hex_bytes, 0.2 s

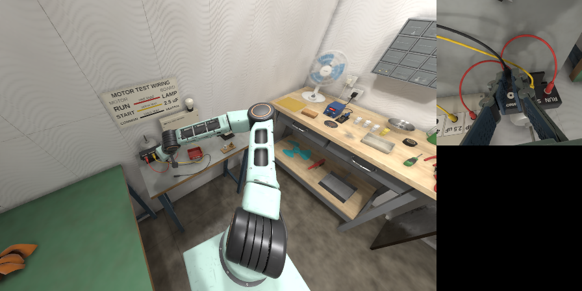R -296 635 519, -39 84 37, -68 1 -74, 10. Camera 716, 0 72 70, 100 0 0

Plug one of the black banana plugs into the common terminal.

79281A8568F6806977FFE
